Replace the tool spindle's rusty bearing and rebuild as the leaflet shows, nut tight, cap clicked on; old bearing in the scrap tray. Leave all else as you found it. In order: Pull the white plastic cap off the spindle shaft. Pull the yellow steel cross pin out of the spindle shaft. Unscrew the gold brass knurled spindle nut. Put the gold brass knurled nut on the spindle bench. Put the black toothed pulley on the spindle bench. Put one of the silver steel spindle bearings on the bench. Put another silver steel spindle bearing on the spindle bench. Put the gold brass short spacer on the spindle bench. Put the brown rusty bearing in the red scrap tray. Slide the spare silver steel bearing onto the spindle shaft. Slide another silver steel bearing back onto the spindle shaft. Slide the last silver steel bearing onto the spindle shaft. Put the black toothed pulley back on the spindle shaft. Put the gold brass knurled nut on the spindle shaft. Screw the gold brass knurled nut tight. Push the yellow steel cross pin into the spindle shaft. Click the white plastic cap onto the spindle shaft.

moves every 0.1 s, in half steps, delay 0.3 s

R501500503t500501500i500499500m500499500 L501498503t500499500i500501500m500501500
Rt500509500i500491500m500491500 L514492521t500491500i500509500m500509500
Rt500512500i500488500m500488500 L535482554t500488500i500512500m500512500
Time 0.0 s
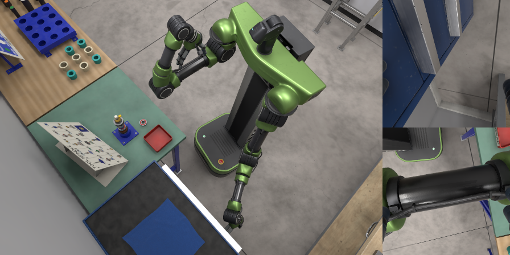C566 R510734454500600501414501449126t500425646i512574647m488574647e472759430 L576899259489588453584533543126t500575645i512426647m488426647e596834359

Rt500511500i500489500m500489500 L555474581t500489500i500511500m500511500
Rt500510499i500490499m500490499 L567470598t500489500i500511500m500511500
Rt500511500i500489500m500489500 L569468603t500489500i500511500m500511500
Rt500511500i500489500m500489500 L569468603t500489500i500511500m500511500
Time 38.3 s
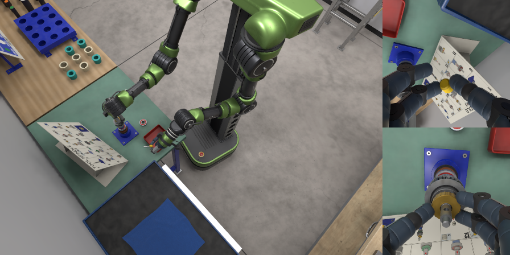C566 R409797400501600500580499440022t500479644i512519646m488516646e476745457 L464777354442582498467474409012t500512646i512476647m488489647e577759409

R501498503500456500500
R501496503500454500500
R501496503500448500500
R501496504499444502500t500528486i500472487m500482492
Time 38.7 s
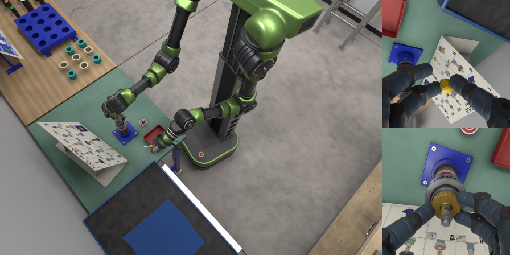C566 R409797400500600500592500461021t500479644i512519646m488515645e479748461 L464777354442582498467474409012t500512646i512476647m488489647e577759409

R502496507499456502500
R501496509499474502500i500470486m500486494
hold
hold
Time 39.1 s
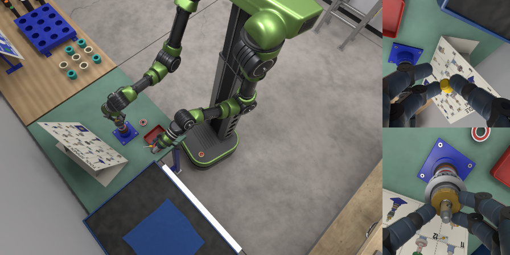C566 R409797399501600500599499488018t500480644i512520647m488511644e481750464 L464777354442582498467474409012t500512646i512476647m488489647e577759409

hold
Rt500526487i500469485m500489494
Rt500514495i500483495m500494498
Rt500500501i500499500m500499500
Rt500499500i500501500m500501500
Rt500498500i500502500m500502500
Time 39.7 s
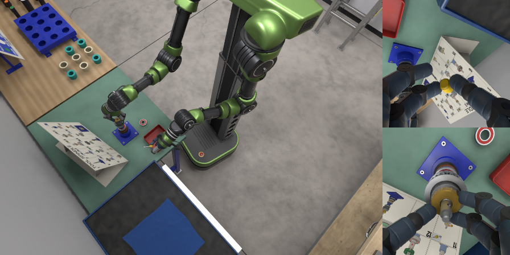C566 R409797399500600500600500496017t500481643i512520647m488510644e482751465 L464777354442582498467474409012t500512646i512476647m488489647e577759409

Rt500497499i500503499m500503499
Ri500503500
Rt500498500
Rt500499500
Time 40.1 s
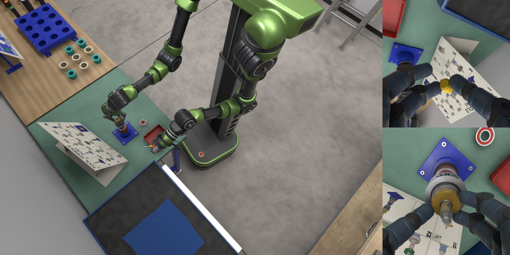C566 R410797399500600500600500496023t500478644i512522647m488513646e482751466 L464777354442582498467474409012t500512646i512476647m488489647e577759409

R501500504500504500500t500502500i500501500m500499499
R501500504500512500500
R501500504500534500500m500498499
R500498506500568500500m500498499
R501498504500596500500m500497499
